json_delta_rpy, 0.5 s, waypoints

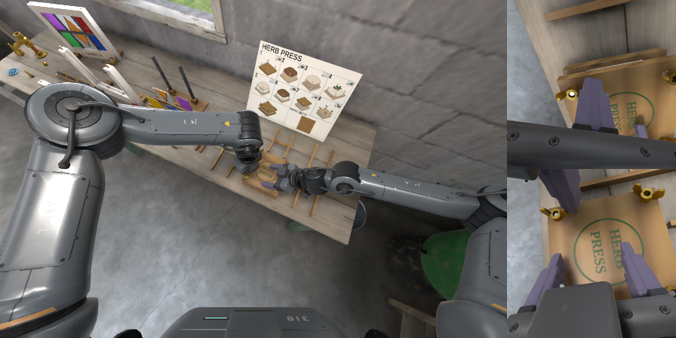R 441 -61 79, 31 64 -70, 90 -44 0, 70. L 466 22 88, 0 0 -100, 67 -75 0, 0. Base. Head 0 69. Camera 217 0 728, 37 0 -93, 0 -100 0

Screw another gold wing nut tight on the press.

{"right": {"position": {"x": -1.2, "y": -0.3, "z": -3.7}, "rotation": {"roll": -0.3, "pitch": 0.3, "yaw": 0.0}}, "left": {"position": {"x": -37.6, "y": -23.5, "z": 7.1}, "rotation": {"roll": -0.1, "pitch": 0.1, "yaw": -0.1}, "grip": 0.01}, "head": {"pan": -0.2, "tilt": -0.1}}
